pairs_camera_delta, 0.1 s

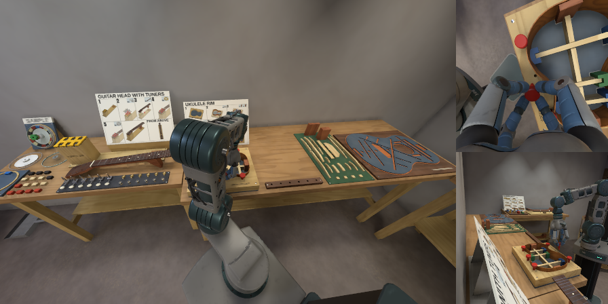R -16 103 719, -17 80 58, 81 -23 55, 23, tips 0 -21 156, 22 0 156, 0 22 157, -21 0 157. Base. Head -37 43. Camera 693, 0 -73 -68

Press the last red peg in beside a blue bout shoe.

position x=-16 y=+8 z=+14 rotation rx=+0.0 ry=-2.9 rz=-1.3 grip=-15 thumb thumb_x=+0 thumb_y=+18 thumb_z=-9 index index_x=-25 index_y=+0 index_z=-15 middle middle_x=+0 middle_y=-29 middle_z=-17 ring ring_x=+27 ring_y=+0 ring_z=-16 | base forward=+0 left=+0 turn_left=+0.0
